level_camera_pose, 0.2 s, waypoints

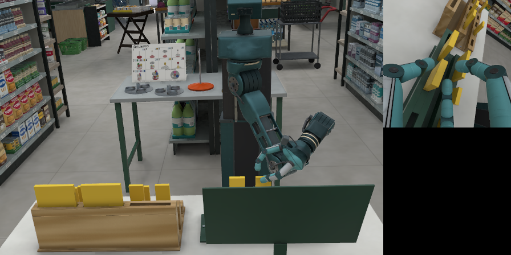R 190 617 1120, -83 56 1, 2 2 100, 36, tips 0 -31 152, 21 12 150, -20 12 151. Base. Camera 1696, -2 37 93, 100 5 0
R547654530417556501502502600036t500500500i500500500m500500500 B500500500

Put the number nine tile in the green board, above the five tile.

R546648533417556501503502600043t500501500i505503502m494503502
